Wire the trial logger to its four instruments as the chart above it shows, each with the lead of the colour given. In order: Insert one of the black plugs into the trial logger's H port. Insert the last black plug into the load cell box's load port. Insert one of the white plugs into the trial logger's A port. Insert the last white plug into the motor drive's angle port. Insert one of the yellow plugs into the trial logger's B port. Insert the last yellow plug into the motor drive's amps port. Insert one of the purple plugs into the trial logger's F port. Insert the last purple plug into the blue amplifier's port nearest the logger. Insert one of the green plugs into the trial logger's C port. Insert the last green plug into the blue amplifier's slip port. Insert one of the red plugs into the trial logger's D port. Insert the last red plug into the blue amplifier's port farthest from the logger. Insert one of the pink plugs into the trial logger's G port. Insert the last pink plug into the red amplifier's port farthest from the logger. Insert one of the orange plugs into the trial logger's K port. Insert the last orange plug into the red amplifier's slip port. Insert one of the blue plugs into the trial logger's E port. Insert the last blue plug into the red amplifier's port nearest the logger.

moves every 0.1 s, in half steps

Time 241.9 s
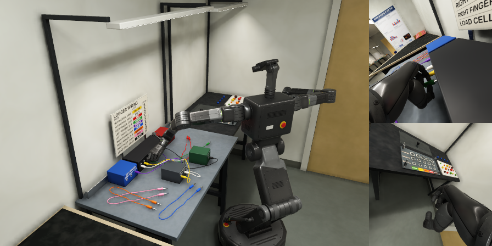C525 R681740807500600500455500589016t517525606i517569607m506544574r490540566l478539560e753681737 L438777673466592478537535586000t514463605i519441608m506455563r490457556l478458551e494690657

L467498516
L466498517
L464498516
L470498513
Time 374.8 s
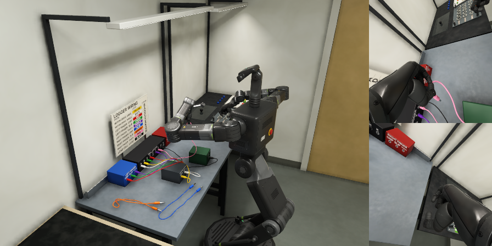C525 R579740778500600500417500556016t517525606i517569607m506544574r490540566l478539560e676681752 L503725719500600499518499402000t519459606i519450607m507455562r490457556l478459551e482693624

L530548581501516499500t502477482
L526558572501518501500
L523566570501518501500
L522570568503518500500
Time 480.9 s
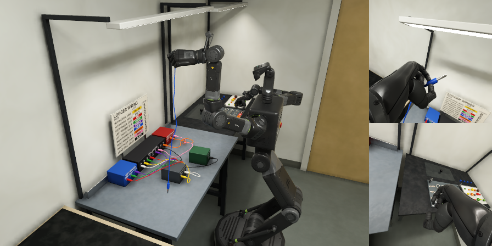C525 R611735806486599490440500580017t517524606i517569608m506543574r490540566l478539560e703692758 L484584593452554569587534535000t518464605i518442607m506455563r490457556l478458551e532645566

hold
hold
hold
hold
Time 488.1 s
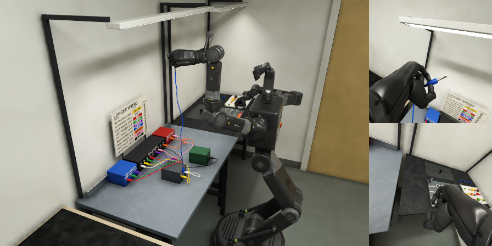C525 R611735806486599490440500580017t517524606i517569608m506543574r490540566l478539560e703693758 L484584593452554569587534535000t518464606i519442607m506455563r490457556l478458551e532645566

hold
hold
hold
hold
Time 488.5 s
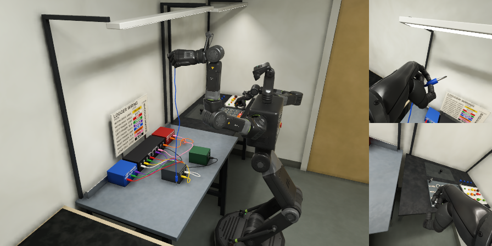C525 R611735806486599490440500580017t517524606i517569608m506543574r490540566l478539560e703693758 L484584593452554569587534535000t518464606i519442607m506455563r490457556l478458551e532645566

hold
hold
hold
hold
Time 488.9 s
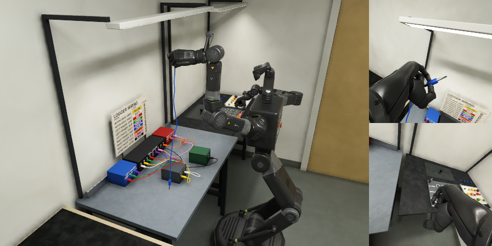C525 R611735806486599490440500580017t517524606i517569608m506543574r490540566l478539560e703693758 L484584593452554569587534535000t518464606i519442607m506455563r490457556l478458551e532645566

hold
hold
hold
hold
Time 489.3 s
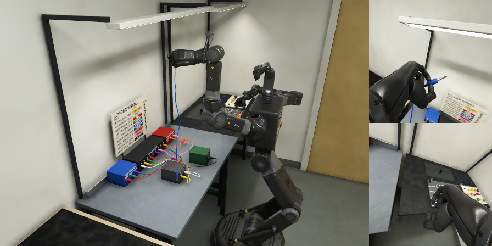C525 R611735806486599490440500580017t517524606i517569608m506543574r490540566l478539560e703693758 L484584593452554569587534535000t518464606i519442607m506455563r490457556l478458551e532645566

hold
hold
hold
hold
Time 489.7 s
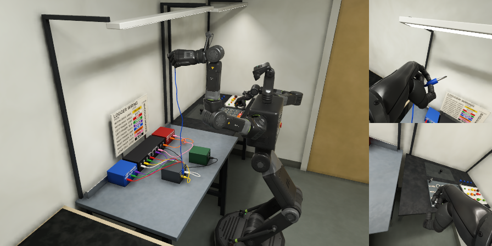C525 R611735806486599490440500580017t517524606i517569608m506543574r490540566l478539560e703693758 L484584593452554569587534535000t518464606i519442607m506455563r490457556l478458551e532645566

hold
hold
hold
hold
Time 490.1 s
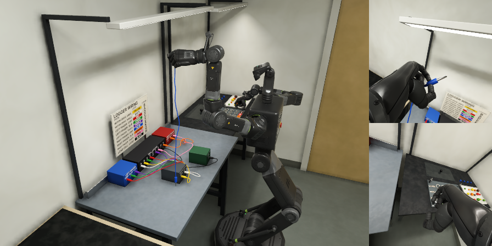C525 R611735806486599490440500580017t517524606i517569608m506543574r490540566l478539560e703693758 L484584593452554569587534535000t518464606i519442607m506455563r490457556l478458551e532645566

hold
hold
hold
B505494500
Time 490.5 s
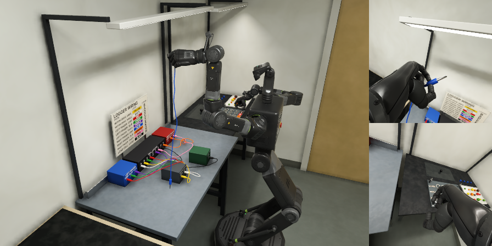C525 R611735806486599490440500580017t517524606i517569608m506543574r490540566l478539560e703693758 L484584593452554569587534535000t518464606i519442607m506455563r490457556l478458551e532645566

B515483501
B526472501
B532465501
B533464501
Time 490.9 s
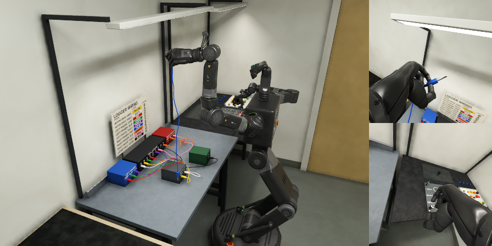C525 R606735819486599490440500580017t517524606i517569608m506543574r490540566l478539560e698692772 L480584605452554569587534535000t518464606i519442607m506455563r490457556l478458551e527645580

B529469501
B519480500
hold
hold
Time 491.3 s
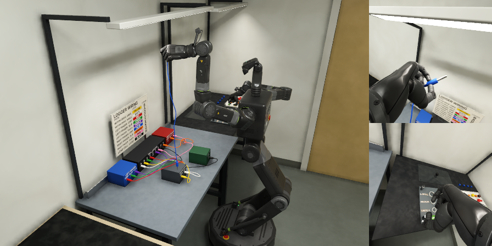C525 R601736833487599489440501580017t517524606i517569608m506543574r490540566l478539560e694693783 L474584621452555568587534535000t518464606i519442607m506455563r490457556l478458551e523645591

hold
hold
R495506514
hold
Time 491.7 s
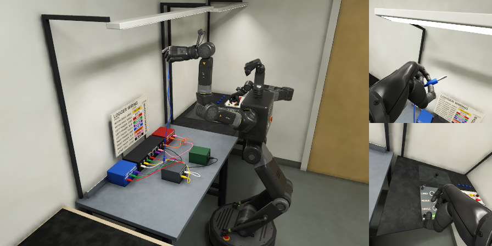C525 R602734830486599490440500580017t517524606i517569608m506543574r490540566l478539560e694692783 L476584616451554569587534535000t518464606i519442607m506455563r490457556l478458551e524645591

hold
hold
hold
hold
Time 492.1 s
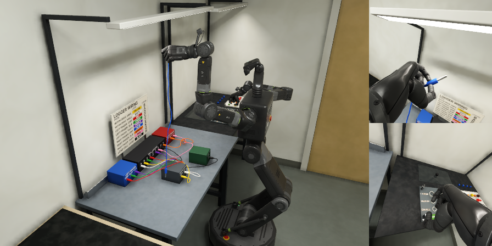C525 R601735831486599490440500580017t517524606i517569608m506543574r490540566l478539560e694692783 L476584618451554569587534535000t518464606i519442607m506455563r490457556l478458551e523645591

hold
hold
hold
hold
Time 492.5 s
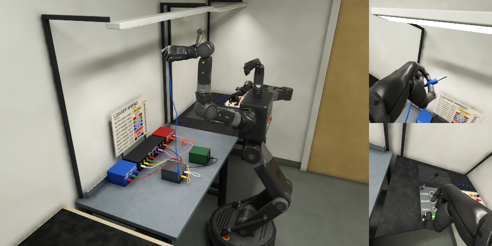C525 R602735831486599490440500580017t517524606i517569608m506543574r490540566l478539560e694692783 L476584617451554569587534535000t518464606i519442607m506455563r490457556l478458551e523645591

L508500510503504500500
L521500519506510500500
L536500535510520498500
L551500551511528497500e498510496
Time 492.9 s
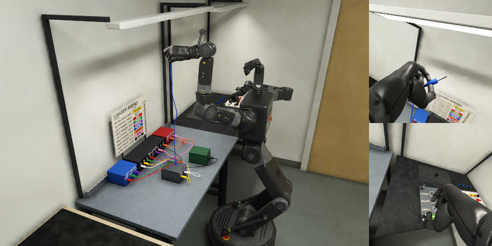C525 R602735831486599490440500580017t517524606i517569608m506543574r490540566l478539560e694692783 L479584620455552572589533532000t518464606i519442607m506455563r490457556l478458551e523646591

L566500567514536496500e502510489
L576500574518542495500e502512486
L582500579521544492500e494514497
L581500581519542490500
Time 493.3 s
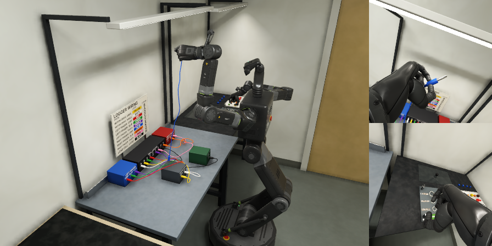C525 R602735831486599490440500580017t517524606i517569608m506543574r490540566l478539560e694692783 L497584636480542588596527509001t518464606i519442607m506455563r490457556l478458551e523648590

L573502587515538489500
L566500594511530488500
L555500601505520486500
L547502607501510484500
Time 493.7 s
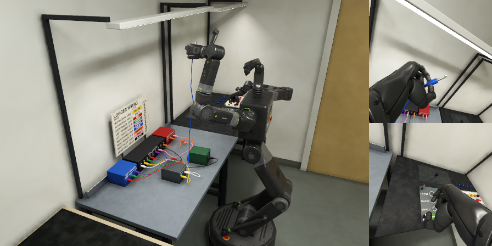C525 R602735831486599490440500580017t517524606i517569608m506543574r490540566l478539560e694692783 L512584655502536593598519491001t518464606i519442607m506455563r490457556l478458551e518648597

L540502608498504485500
L536502613495500485500
L531502612495498485500
L530504613495498485500e503458565
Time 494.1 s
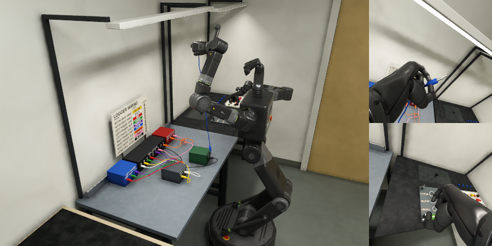C525 R602735831486599490440500580017t517524606i517569608m506543574r490540566l478539560e694692783 L520584678506538592599508490001t518464606i519442607m506455563r490457556l478458551e517640610

L530502610495498485500e509458567
L531502612495498485500e512458573
L531502612495498485500
L530502610495498485500
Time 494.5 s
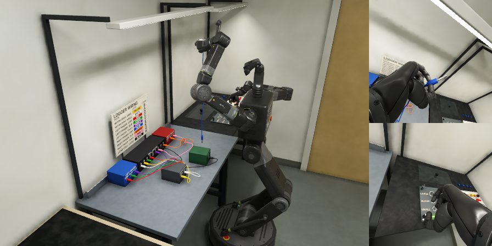C525 R602735831486599490440500580017t517524606i517569608m506543574r490540566l478539560e694692783 L527585701509540591600497491001t518464606i519442607m506455563r490457556l478458551e519632624

L531504609495498485500
L530504607496498486500
L531502609496500486500e538464572
L530504610495500485500e549456553
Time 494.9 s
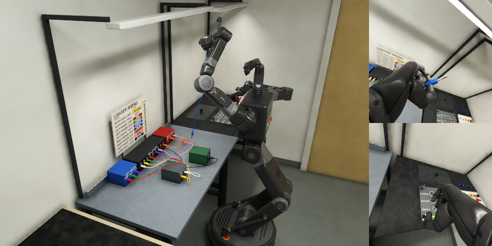C525 R602735831486599490440500580017t517524606i517569608m506543574r490540566l478539560e694692783 L534586724513543590599486492001t518464606i519442607m506455563r490457556l478458551e525625641

L528512603495498485500e551460548
L525524595493496483500e543476560
L519544584491494483500e527494565
L514564574486494482500e516506560
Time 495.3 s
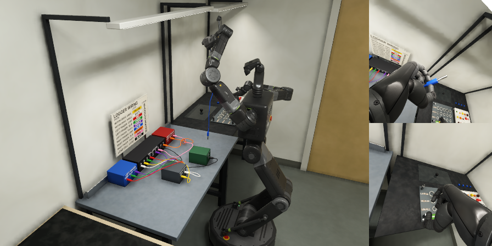C525 R602735831486599490440500580017t517524606i517569608m506543574r490540566l478539560e694693783 L541591745516546587597475496001t518464606i519442607m506455563r490457556l478458551e533620652

L508584563485492481500
L503596554485492481500
L495598541486492482500e489524530
L486596528486494485500e485520511
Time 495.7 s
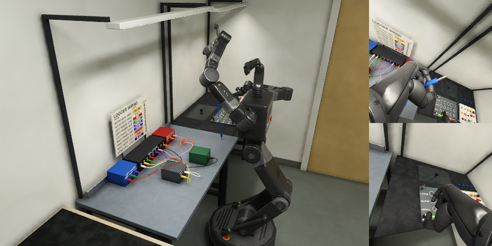C525 R602735831486599490440500580017t517524606i517569608m506543574r490540566l478539560e694692783 L542610757517553583593463505001t518464606i519442607m506455563r490457556l478458551e532624661

L469590507489496488500e470528494
L454586488492498490500e454540483
L437580468495498493500
L427578456496498496500
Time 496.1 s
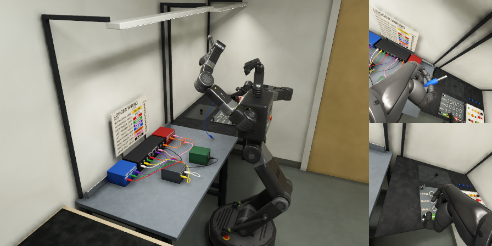C525 R602735831486599490440500580017t517524606i517569608m506543574r490540566l478539560e694692783 L534628756519556581590457509001t518464606i519442607m506455563r490457556l478458551e523632656

L422576449497498497500
L425574449496498499500
L428580449494494500500
L431588448493490502500
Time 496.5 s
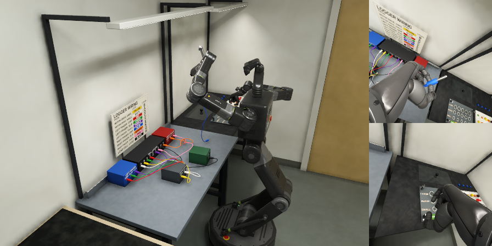C525 R602735831486599490440500580017t517524606i517569608m506543574r490540566l478539560e694692783 L519644745517558580589456512001t518464606i519442607m506455563r490457556l478458551e512644645

L434594448489486503500
L436598448486484504500
L439602448485480505500
L439606448483478504500
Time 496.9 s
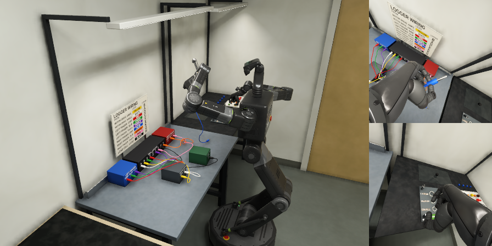C525 R602735831486599490440500580017t517524606i517569608m506543574r490540566l478539560e694692783 L506665735507565576588460526001t518464606i519442607m506455563r490457556l478458551e507654635

L441606446483478504500
L442606448482478502500
L442604448482478502500
L441606449482476502500e493536478
